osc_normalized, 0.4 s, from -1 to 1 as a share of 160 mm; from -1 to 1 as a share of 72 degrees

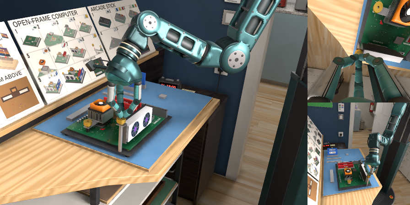R 493 109 149, -1 0 -100, -72 -70 0, 0, tips 0 -6 153, 6 3 153, -6 3 152. Base. Camera 479 946 563, -8 -91 -41, -100 5 7

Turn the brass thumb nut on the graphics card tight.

[0.001, 0.000, -0.005, 0.003, -0.005, 0.551, 1.00, 0.000, -0.083, 0.049, 0.107, 0.053, 0.075, -0.102, 0.054, 0.079, 0.000, 0.000, 0.000]
